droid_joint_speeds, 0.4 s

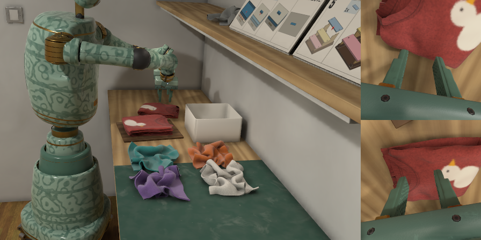R joints 96 -8 -103 69 -102 75 -47, 468 150 99, -7 26 -96, -98 -18 2, 39. L joints 54 52 -48 115 114 -130 17, 444 278 98, -2 0 -100, -98 -18 1, 39. Torso joints 272. Base. Camera 666 -1744 693, -6 94 -35, 100 8 5

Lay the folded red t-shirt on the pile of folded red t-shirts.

[0.00, -0.02, 0.00, -0.03, 0.00, 0.01, -0.01, 0.65, -0.01, 0.00, 0.01, -0.01, -0.01, 0.01, -0.02, 0.65, 0.000, -0.120, -0.180, 0.264]
